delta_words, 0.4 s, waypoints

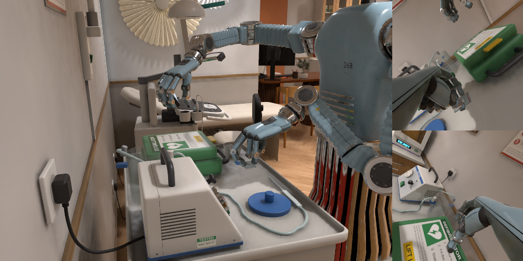R -62 197 1017, 0 100 -1, -60 -1 -80, 60, tips 16 51 128, 25 127 127, 6 128 127, -11 128 123, -27 130 106. L 150 356 882, -3 100 3, 98 3 17, 17, tips 16 -73 127, 26 -106 128, 7 -107 127, -9 -63 62, -21 -61 54. Camera 1297, -1 28 96, 100 3 0

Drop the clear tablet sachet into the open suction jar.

R right 0 close 1t500500500i500499500m500500500r500500500l500500500 L left 91 up 102 near 24 tipnear 1 cw 11 tipright 1 close 15t501495498i499504499m500503500r500500500l501500500
